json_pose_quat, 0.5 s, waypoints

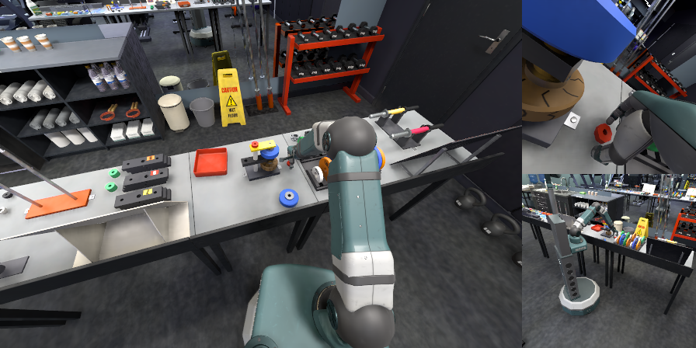R 672 164 799, 0 0 -100, 97 24 0, 28, tips 15 17 124, 15 76 125, 6 44 74. Base. Head 11 53. Camera 13 187 1543, 60 12 -79, 19 -98 0
{"arm": {"position": [0.672, 0.164, 0.799], "rotation": [0.001, 0.618, 0.786, 0.001], "gripper": 0.028, "thumb": [0.015, 0.017, 0.124], "index": [0.015, 0.076, 0.125], "middle": [0.006, 0.044, 0.074]}, "base": [0.000, 0.000, 0.000], "head": [0.194, 0.919]}

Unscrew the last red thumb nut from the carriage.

{"arm": {"position": [0.667, 0.174, 0.838], "rotation": [-0.005, 0.620, 0.785, 0.005]}}
